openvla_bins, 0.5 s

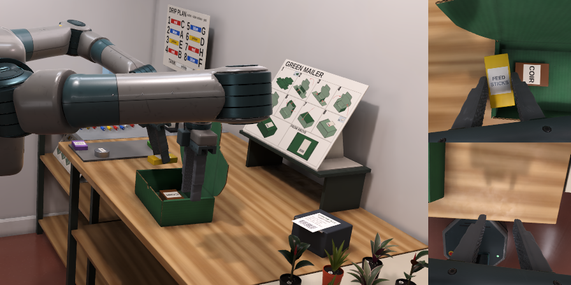R -56 120 1454, -11 95 29, 42 31 -85, 46. L -161 43 1831, 15 87 47, 57 31 -76, 39. Base. Camera 721, 11 -95 -29

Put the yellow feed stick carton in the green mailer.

128 128 128 128 128 128 92 171 161 55 127 151 136 65 128 128 128
